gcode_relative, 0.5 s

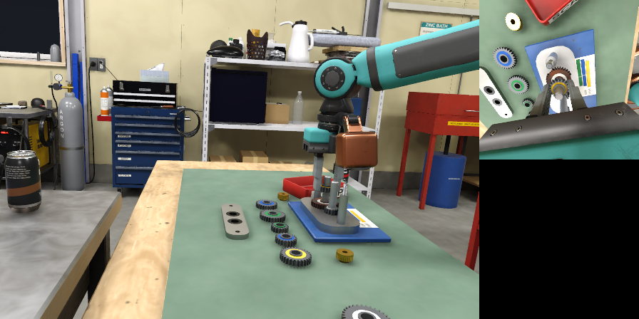R 433 -546 890, 1 0 -100, -94 33 -1, 33. Camera 951 54 1098, -44 -87 -21, -90 44 5

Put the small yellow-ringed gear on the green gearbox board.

G91 G1 X12.1 Y-38.7 Z68.7 A0.0 B0.0 C0.0 S22.8
